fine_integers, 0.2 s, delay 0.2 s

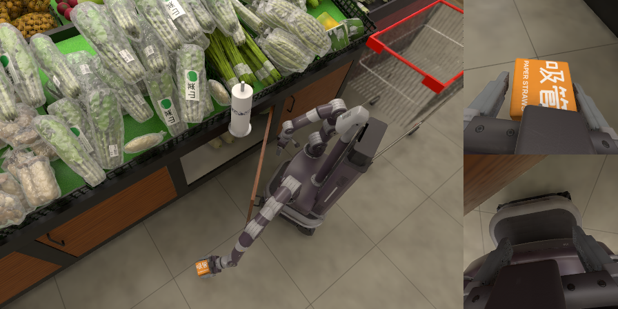R 231 -44 502, 0 0 -100, 0 -100 0, 94. L 273 795 174, 63 57 -53, 68 -73 1, 94. Camera -2 928 1980, 28 -43 -86, -83 -56 2
23135,-4352,50203,31402,-3,-4,9400,27325,79502,17386,-23017,-9194,-12911,9366

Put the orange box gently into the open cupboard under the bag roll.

23130,-4354,50184,31409,-3,-5,9400,27481,79601,17251,-23002,-9201,-12901,9366
